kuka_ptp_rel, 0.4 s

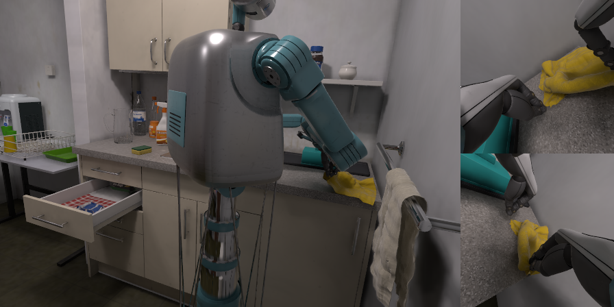R joints 43 11 -69 94 4 -93 79, 463 -24 370, 3 -1 -100, 98 -22 3, 0, tips 13 42 124, 21 47 125, 4 49 125. L joints 46 17 -48 71 40 -55 3, 572 85 363, 2 -2 -100, -84 55 -3, 0, tips 12 -48 123, 21 -46 124, 4 -53 126. Torso joints 472. Base. Camera -396 -807 706, 44 86 -25, 89 -45 5

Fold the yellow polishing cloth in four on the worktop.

R: PTP_REL {A1 1.02, A2 0.84, A3 0.48, A4 2.21, A5 1.82, A6 0.26, A7 -2.91}
L: PTP_REL {A1 -2.70, A2 5.19, A3 1.59, A4 10.12, A5 -1.87, A6 -4.47, A7 5.28}
L: SET_thumb({thumb_x -2.2, thumb_y 1.6, thumb_z -0.6})
L: SET_index({index_x 1.7, index_y -0.9, index_z 0.7})
L: SET_middle({middle_x -1.0, middle_y -1.6, middle_z 0.8})
